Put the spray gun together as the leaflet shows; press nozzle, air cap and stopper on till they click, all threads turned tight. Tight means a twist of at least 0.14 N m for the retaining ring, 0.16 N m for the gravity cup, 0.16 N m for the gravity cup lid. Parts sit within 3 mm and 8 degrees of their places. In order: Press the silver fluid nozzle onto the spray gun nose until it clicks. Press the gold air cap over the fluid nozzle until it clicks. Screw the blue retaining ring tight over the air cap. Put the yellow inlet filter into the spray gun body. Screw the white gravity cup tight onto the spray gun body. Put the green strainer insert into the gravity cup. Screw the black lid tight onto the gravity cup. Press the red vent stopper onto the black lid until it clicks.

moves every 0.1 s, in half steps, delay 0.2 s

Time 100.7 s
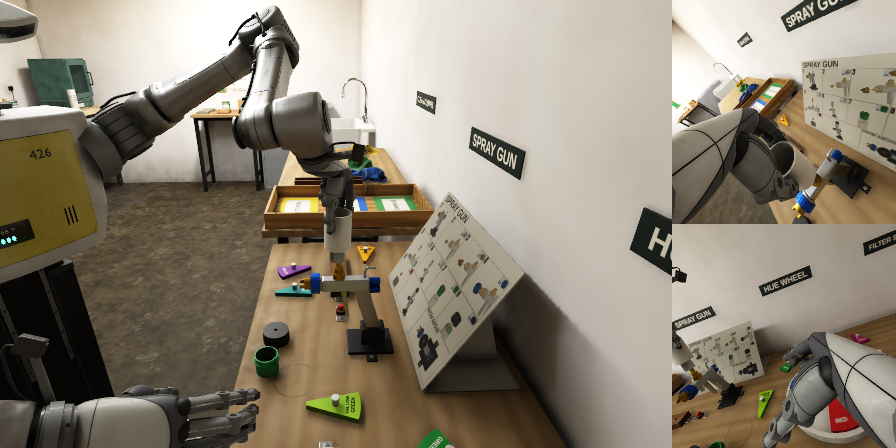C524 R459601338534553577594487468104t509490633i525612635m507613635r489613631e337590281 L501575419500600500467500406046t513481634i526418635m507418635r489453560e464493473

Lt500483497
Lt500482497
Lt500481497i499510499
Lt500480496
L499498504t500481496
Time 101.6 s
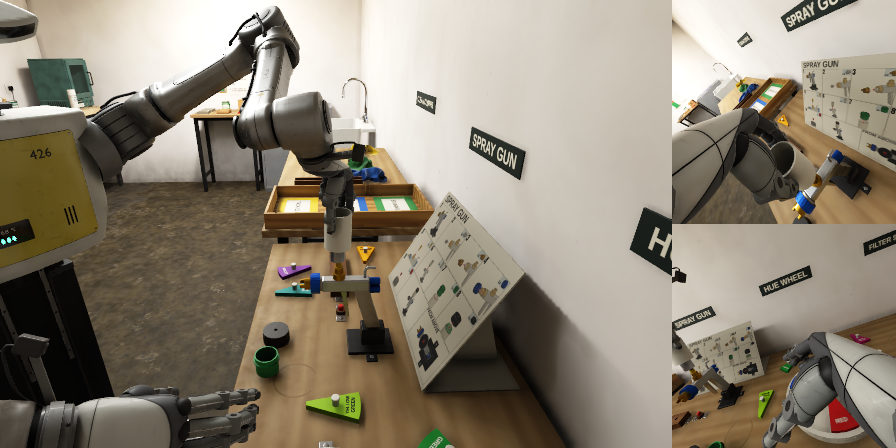C524 R459601338534553577594487468104t509490633i525612635m507613635r489613631e337590281 L501575420500600500467500406046t513480634i526418636m507418635r489453560e464493473

Lt500484497
L499502501t500483497
L499510501500498497500t500482497i499510499m500508498
L500516503t500481496
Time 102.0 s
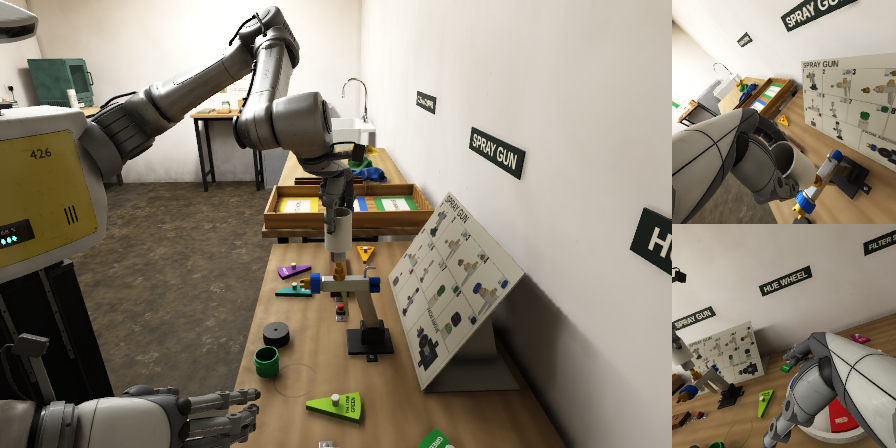C524 R459601338534553577594487468104t509490633i525612635m506613635r489613631e337590281 L501575420500600500467500406047t513481634i526418635m507418635r489453560e464493473

L500520503500500497500t500481496
L499518501t500482496
L499514501t500483497
L497508503t500483497
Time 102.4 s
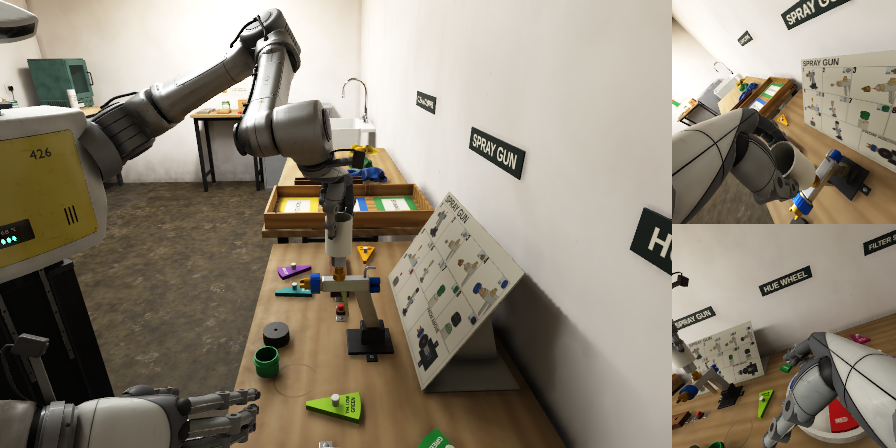C524 R459601338534553577594487468104t509490633i525612635m506613635r489613631e337590281 L502579420502600501468501405046t513480634i526418636m507418635r489453560e465495472

Lt500483497i498509498
Lt500483497
L499498501t500483497m500507498
Lt500482497
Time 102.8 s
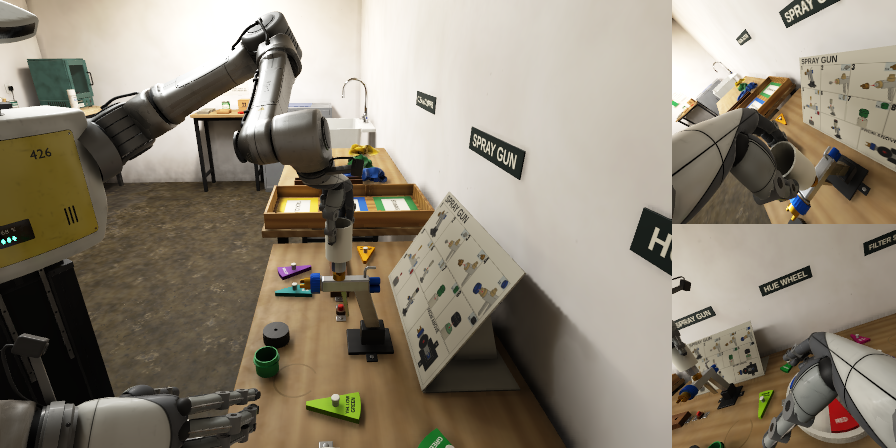C524 R459601338534553577594487468104t509490633i525612635m507613635r489613631e337590281 L501581420502600500468501405046t513481634i526418635m507418635r489453560e466496472

L499500501t500480496i499511498m500509498
L499502501t500480496
L499504501t500480496
L499504501t500480496
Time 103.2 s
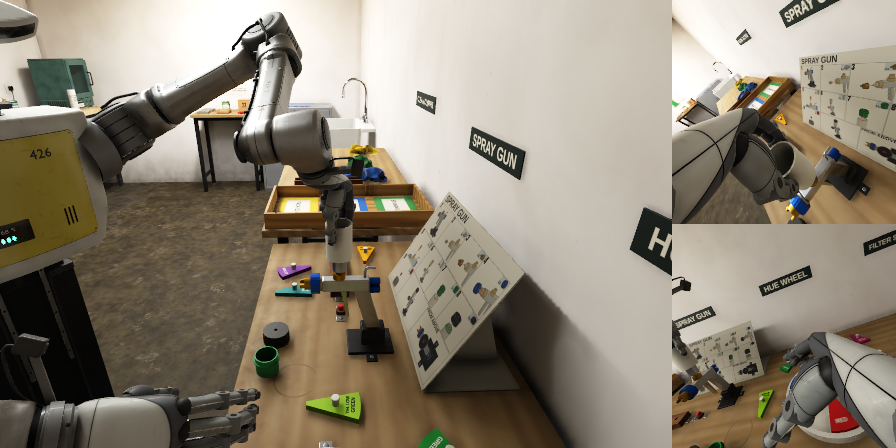C524 R459601338534553577594487468104t509490633i525612635m506613635r489613631e337590281 L502581420502600500468501405046t513481634i526418635m507418635r489453560e466496472

L497502503t500480496
Lt500481496
L499502501t500481496
Lt500481496
Lt500481496
L499500501500514500500t500481496i499510498m499508498
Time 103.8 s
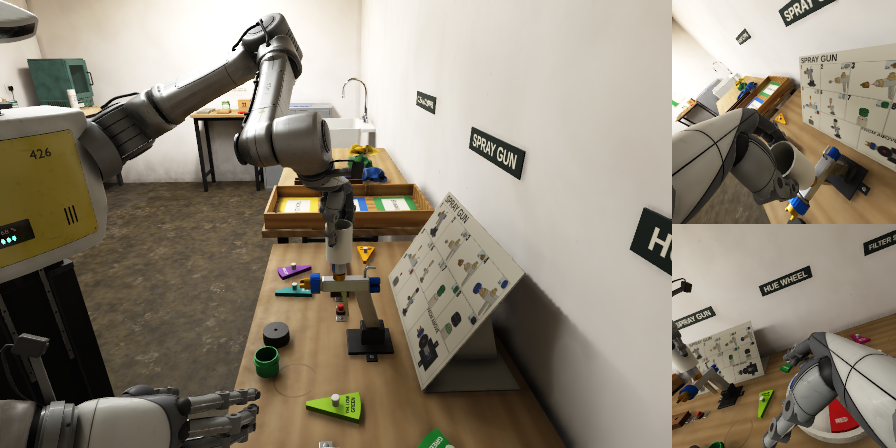C524 R459601338534553577594487468104t509490633i525612635m506613635r489613631e337590281 L501582420502600500468501405046t514480634i526418635m507418635r489453560e466496472

L499500501500540500500t500482497
L499502501500570500500t500482497e495500544
L499502504500592500500t500483497i499510499
L499500504501606501500t500483497
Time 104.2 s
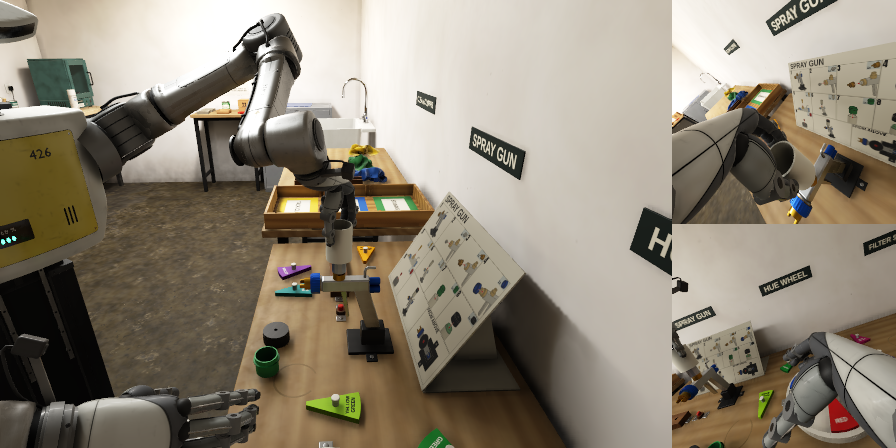C524 R459601338534553577594487468104t509490633i525612635m506613635r489613631e337590281 L502582420502600500444501417046t513481634i526418635m506418635r489453560e465496477

L500502503503612500500t500483497e485520599
L500502503501614499500t500483497
L497502503500614500500t500482497i499509499m500507499e470528610
L499502504500612500500t500482497
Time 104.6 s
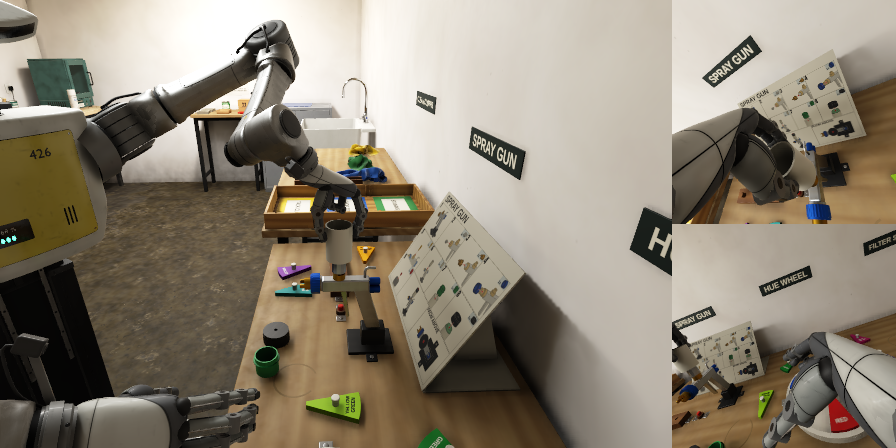C524 R459601338534553577594487468104t509490633i525612635m507613635r489613631e337590281 L502582420501600501402502480047t513481634i525419635m506419635r489453560e462499497

L500502503500612500500t500482497
L500502503500608500500t500482497e467516566
L500502503500600500500t500482497
L500502503500592503500t500482497
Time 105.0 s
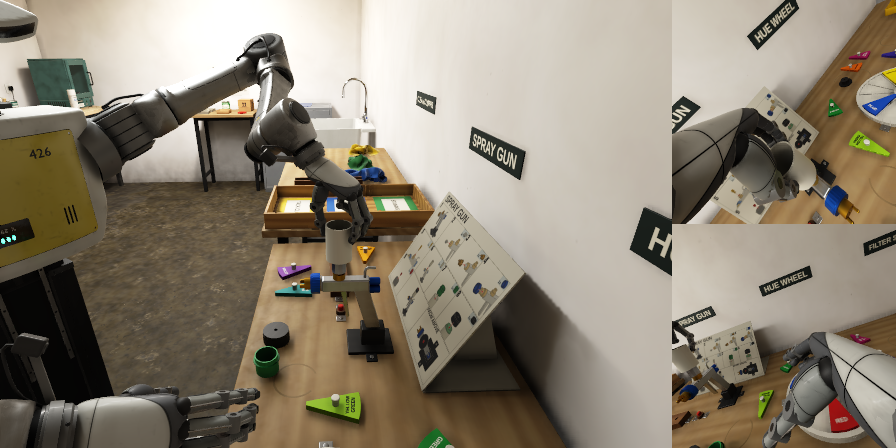C524 R459601338534553577594487468104t509490633i525612635m507613635r489613631e337590281 L502582420502600501422501562046t513481634i525418635m507419635r489453560e455504515

L500502503500582503500t500483497i499509498
L501502501500574500500t499483497e509498489
L501502501501572499500t499483497e521528490
L501502501503578500500t499482497e533552488
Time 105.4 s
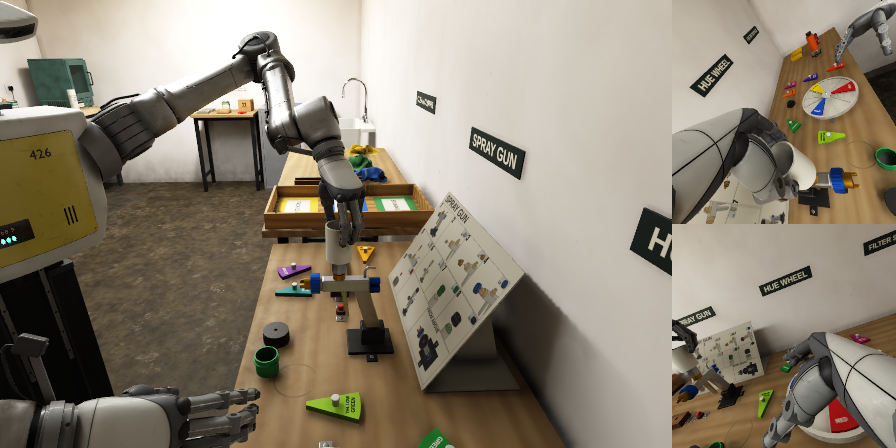C524 R459601338534553577594487468104t509490633i525612635m507613635r489613631e337590281 L502582420502600501462500593046t513481634i526419635m507419635r489453560e453502517

L501502501501588501500t499483497e543564475
L501502501500596503500t499483497m500507498
L500502500503604503500t499483497
L500500500504610501500t499483497
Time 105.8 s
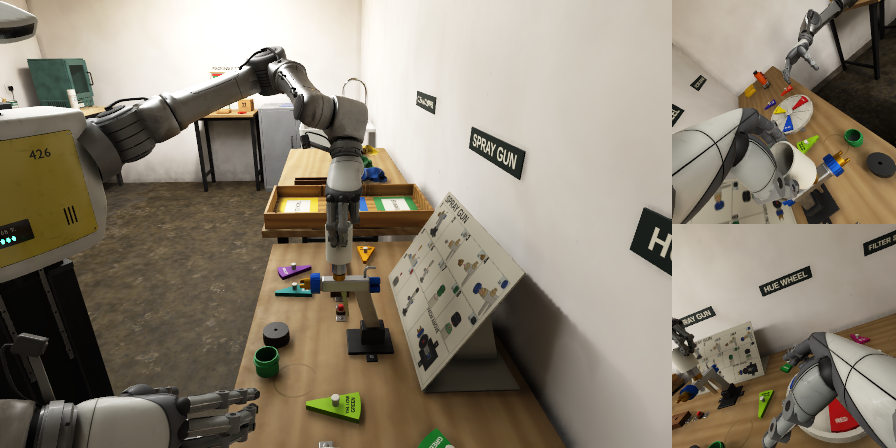C524 R459601338534553577594487468104t509490633i525612635m507613635r489613631e337590281 L502582420503600500521499598046t513480634i526418635m507418635r489453560e460513513

L499500499503614503500t499483497e553534400
L499502499501614501500t499484497
L499502499503614500500t499484497e541524390
L499500499504612499500t499484497e531510391
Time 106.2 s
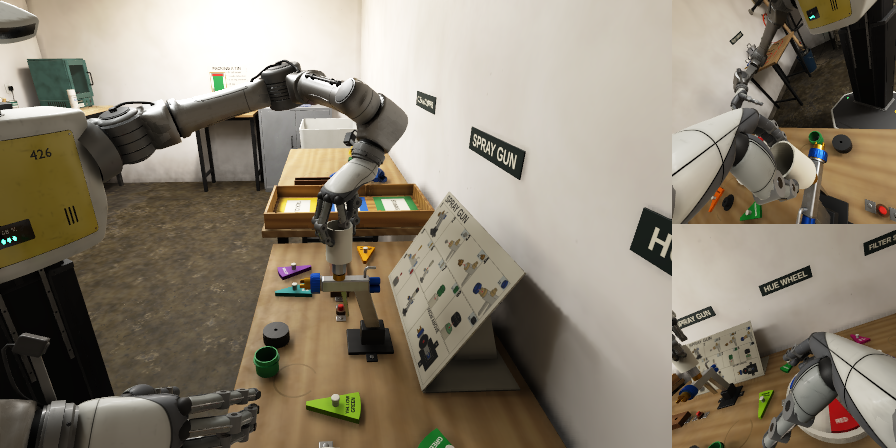C524 R459601338534553577594487468104t509490633i525612635m507613635r489613631e337590281 L502582420502600499584499554046t514480634i526418635m507418635r489453560e470519496

L499500499506614500500t499484497
L499502499506606500500t499491499i500505500m500504500e514508417
L499502499504588499500t500499500i500501500m500501500e505488434
L497500500503562497500t500501500i500499500m500499500e499472450
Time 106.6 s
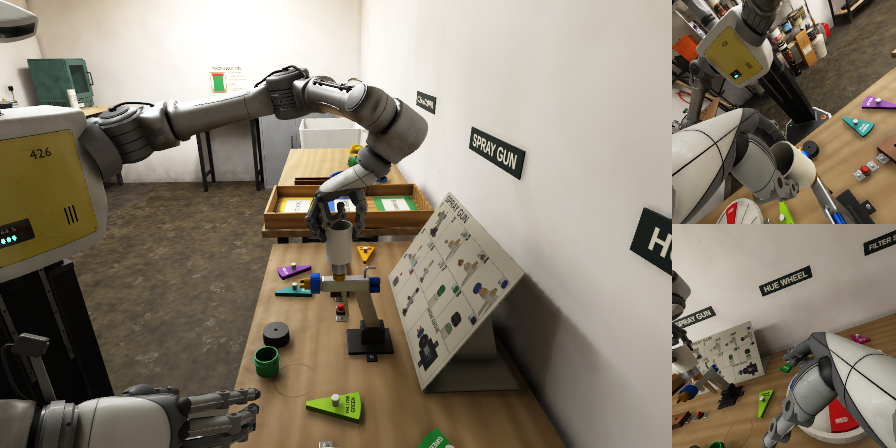C524 R459601338534553577594487468104t509490633i525612635m506613635r489613631e337590281 L502582420501600499598499478047t514480634i526418635m507418635r489453560e474521479

L497500500501532499500
Lt500501500i500499500m500499500
Lt500501500m500499500
Lt499504500i500496500m500495500
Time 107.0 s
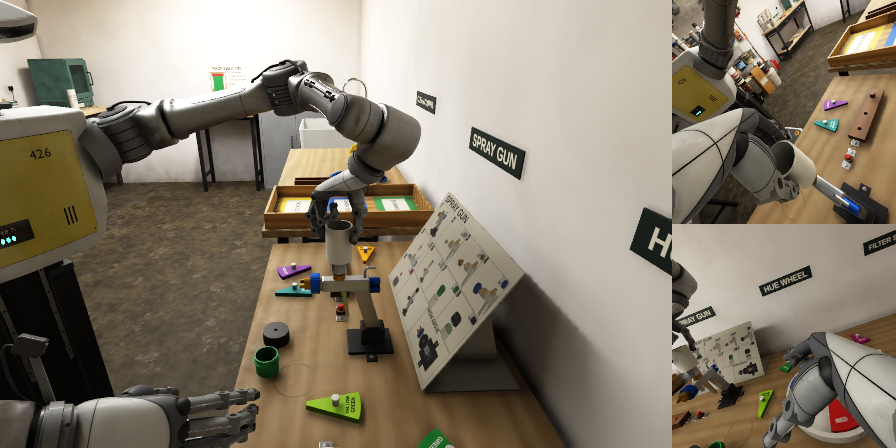C524 R459601338534553577594487468104t509490633i525612635m506613635r489613631e337590281 L502582419501600500588499452051t513482634i526415635m507416635r489453560e474517474

Lt499505500i499494500m500494500r500502505
Lm500496500r500503507
Li500499500r500503507
L499498501500480500500r500501506
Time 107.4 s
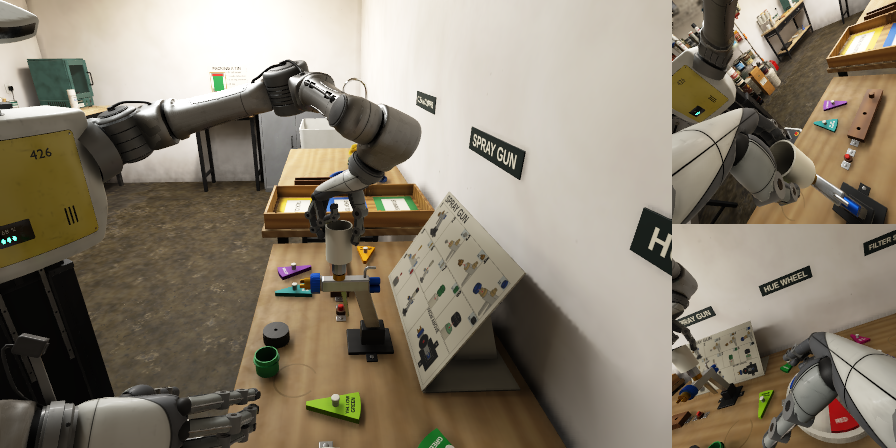C524 R459601338534553577594487468104t509490633i525612635m507613635r489613631e337590281 L502582419502600500588498452060t513486634i525410635m507411635r489455564e474517474

L499498504500450500500
L499500504499420501500r500500503e495496530
L499498504497398500500
L499496504497384500500e485488573
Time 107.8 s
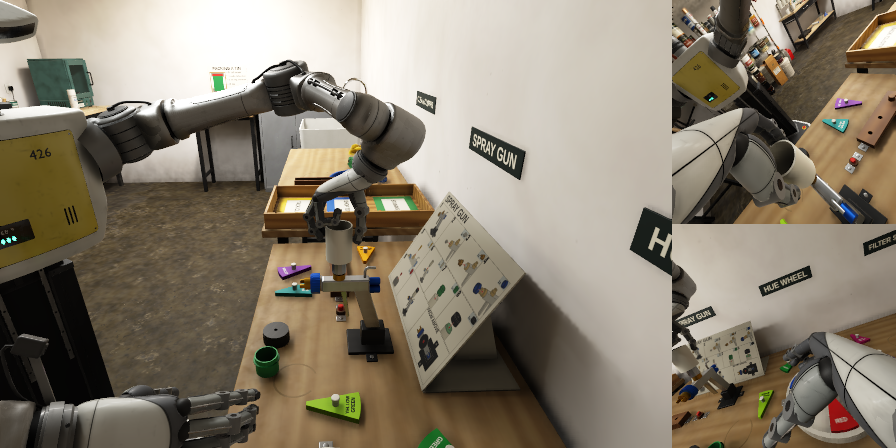C524 R459601338534553577594487468104t509490633i525612635m506613635r489613631e337590281 L502583419502600501598499481060t512487634i526411635m507411635r489456570e473517477

L497496503497380500500
L497498503497380500500e468478593
L497498503497380500500
L497496503497380500500e451466590
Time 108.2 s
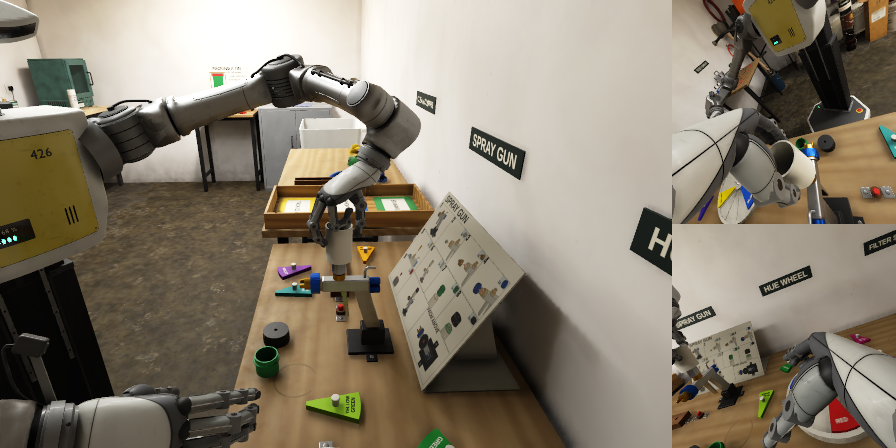C524 R459601338534553577594487468104t509490633i525612635m506613635r489613631e337590281 L502582420501600502580498560060t512487634i526411635m507411635r489456571e468513495

L497496503496380499500
L497496503496392499500e451458559
L496498501496410499500
L496498499497424497500
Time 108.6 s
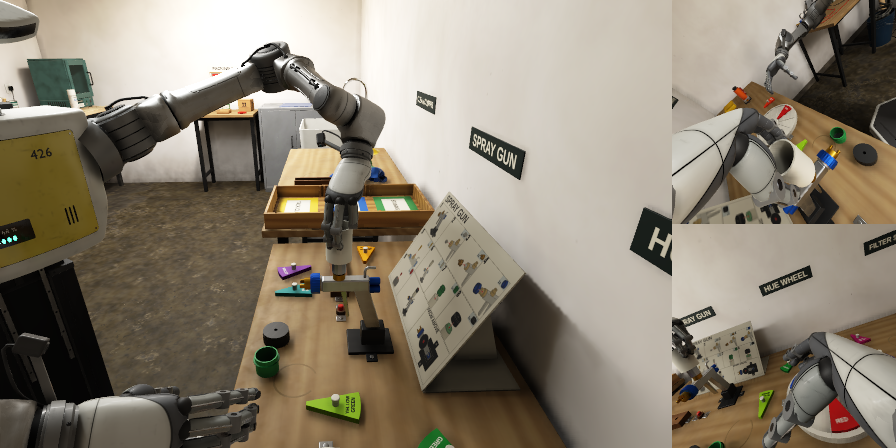C524 R459601338534553577594487468104t509490633i525612635m507613635r489613631e337590281 L502582420500600502509498600060t512487634i526411635m507411635r489456571e458505511

L496498499497430497500
L494496497499432499500e486486508
L493498499499434499500e498520518
L496498499497432497500e510544521
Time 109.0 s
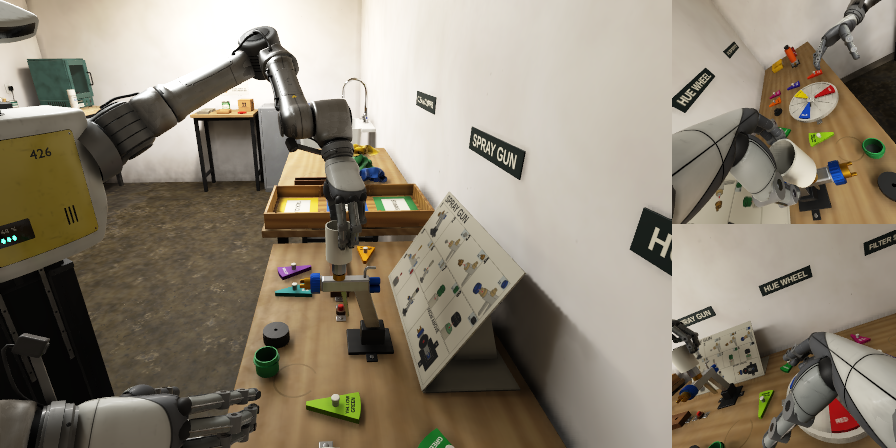C524 R459601338534553577594487468104t509490633i525612635m507613635r489613631e337590281 L502582420499600501458498591060t512487634i526411635m507411635r489456571e452499515

L499498501499416496500e521550507
L497498500499396499500
L497498497499384499500
L496498496500382497500
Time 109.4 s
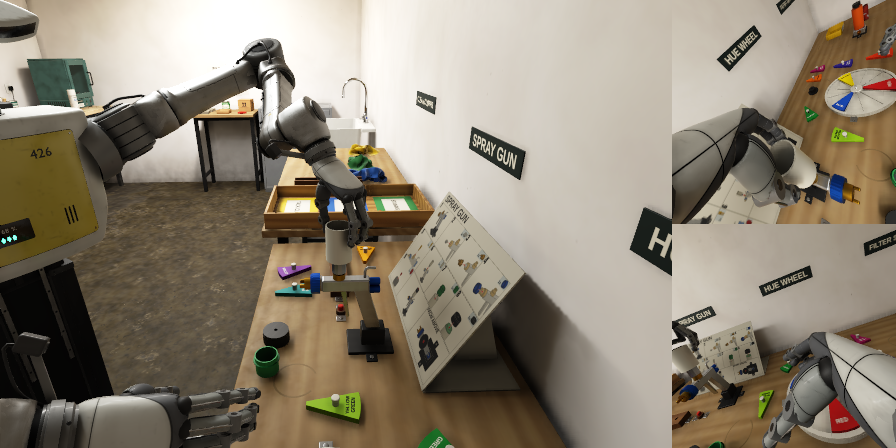C524 R459601338534554577594487468104t509490633i525612635m506613635r489613631e337590281 L502582421499600501414499551060t512487634i526411635m507411635r489456571e455507516

L497498497501380499500e545476389
L499498499501380499500
L497498500503380500500e531470372
L494498500503382500500t500499500i500501500m500501500e521470373
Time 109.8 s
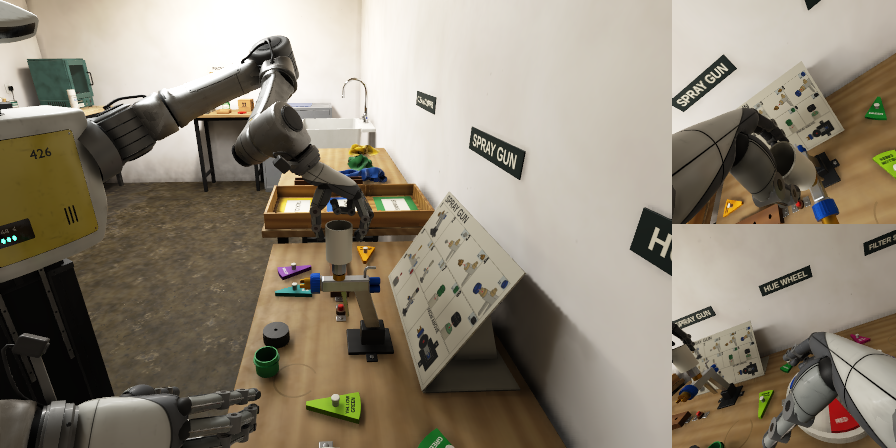C524 R459601338534553577594487468104t509490633i525612635m507613635r489613631e337590281 L502582420500600499405500469060t512487634i526411635m507411635r489456571e464503497

L494496500503396500500t501496500i500505500m500504500
L494496500504416501500t501495500m500505500
L496498501504448501500t501495500i500505500m500505500
L496498501501478501500t501496500i500505500m500505500
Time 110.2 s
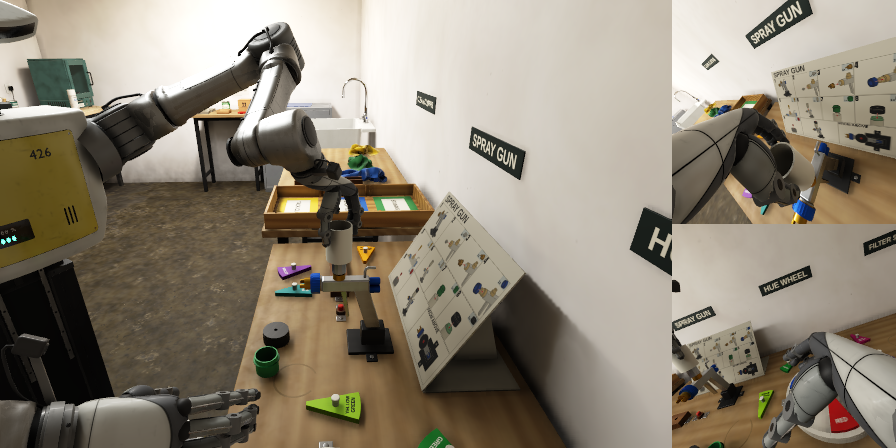C524 R459601338534553577594487468104t509490633i525612635m506613635r489613631e337590281 L502582420501600499451500413054t513484634i526415635m507414635r489456571e467500478

L497498503t499500500i500500501m500501500
Lt500494499i500502500m500502499r500500499
L499498501501502501500t501487498i499505499m500505498r500500497
L499500501500522500500t501482497i499508498m500507498
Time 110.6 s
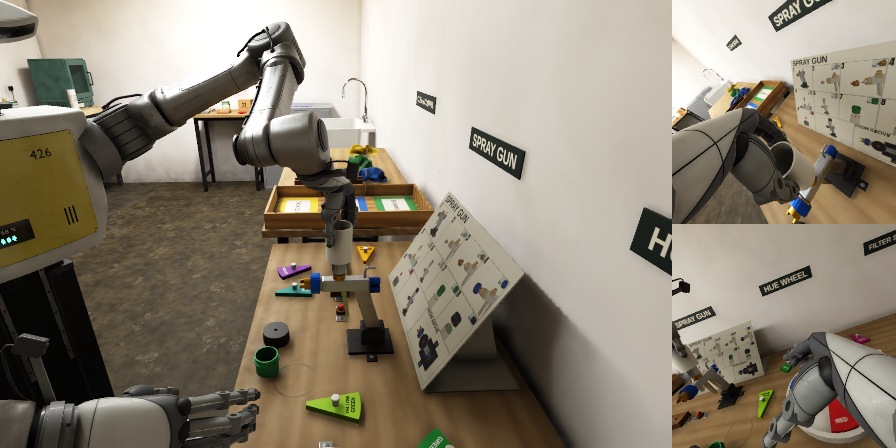C524 R459601338534553577594487468104t509490633i525612635m506613635r489613631e337590281 L502582420500600500460500409050t513483634i526417636m507417635r489456571e467500476

L499498501500548500500t501484498r500500497e495498527
L499498504500576500500t501483497i499509499m500509498r500500497
L500498503500598500500t501483497r500500497
L500498503500608500500t501483497r500500497e482514596
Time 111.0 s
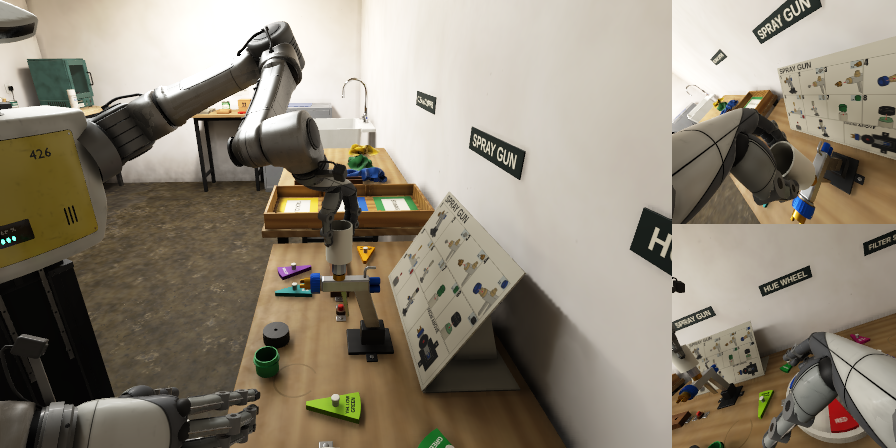C524 R459601338534553577594487468104t509490633i525612635m506613635r489613631e337590281 L502582420500600501427501432047t513481634i525419635m507418635r489456566e466500482

L499498504499612501500t501482497m500508499r500499497
L497498503499612501500t501482497r500499497
L499500504497612500500t501482497i500508499r500499497e463526606
L499500504497612500500t501482497
